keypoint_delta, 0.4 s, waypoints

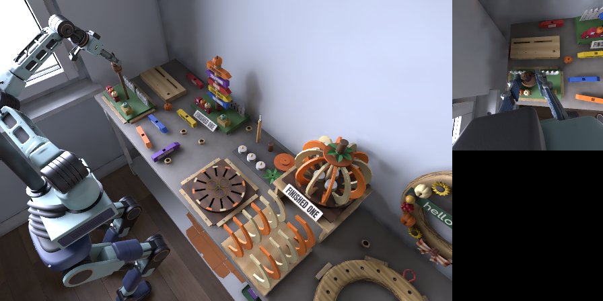R -518 794 1163, 31 83 46, 81 2 -58, 37. Base. Camera 1053, -1 78 62, 100 1 0

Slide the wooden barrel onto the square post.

R501608501510501492491500505 B500500500
